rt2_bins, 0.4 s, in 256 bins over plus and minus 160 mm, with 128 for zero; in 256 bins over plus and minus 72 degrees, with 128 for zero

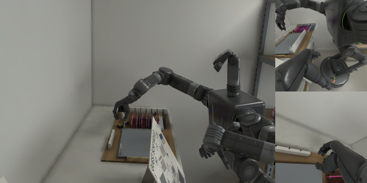R 572 -240 107, 6 3 -100, 84 -54 3, 29, tips 15 25 125, 24 69 125, 6 69 125, -10 40 66, -21 39 59. L 210 259 96, -50 -8 -87, -15 99 0, 96, tips 15 12 123, 21 -106 124, 4 -106 125, -13 -107 122, -28 -104 102. Base. Camera 740 1249 659, -17 -95 -25, -99 16 4

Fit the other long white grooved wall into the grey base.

0 91 62 128 130 127 101 177 128 128 128 128 128 128 128 128 128 128 128 128 128 128 128 128 128 128 128 128 128 0 128 128 128 128 128 128 128 128 128 128 128 128 128 128 128 128 128 128
